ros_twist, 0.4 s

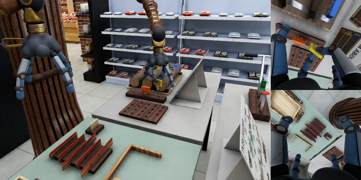R 474 -423 339, 0 0 -100, 0 100 0, 195, tips 0 -110 179, 109 0 179, 0 109 179, -109 0 179. L 623 250 135, 1 0 -100, 33 94 0, 6, tips 0 14 176, 117 0 177, 0 -12 175, -116 0 177. Base. Camera 1100 -882 621, -45 79 -41, 87 48 -2

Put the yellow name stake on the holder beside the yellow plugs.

right_twist: {linear: {x: 0.000, y: 0.000, z: 0.000}, angular: {x: 0.00, y: 0.00, z: 0.00}}
right_gripper: {position: 0.195}
right_thumb: {thumb_x: 0.000, thumb_y: 0.000, thumb_z: 0.000}
right_index: {index_x: 0.000, index_y: 0.000, index_z: 0.000}
right_middle: {middle_x: 0.000, middle_y: 0.000, middle_z: 0.000}
right_ring: {ring_x: 0.000, ring_y: 0.000, ring_z: 0.000}
left_twist: {linear: {x: -0.059, y: 0.060, z: 0.063}, angular: {x: 0.01, y: 0.00, z: -0.68}}
left_gripper: {position: 0.000}
left_thumb: {thumb_x: 0.000, thumb_y: 0.000, thumb_z: 0.000}
left_index: {index_x: 0.000, index_y: 0.000, index_z: 0.000}
left_middle: {middle_x: 0.000, middle_y: 0.000, middle_z: 0.000}
left_ring: {ring_x: 0.000, ring_y: 0.000, ring_z: 0.000}
cmd_vel: {linear: {x: 0.000, y: 0.000}, angular: {z: 0.000}}
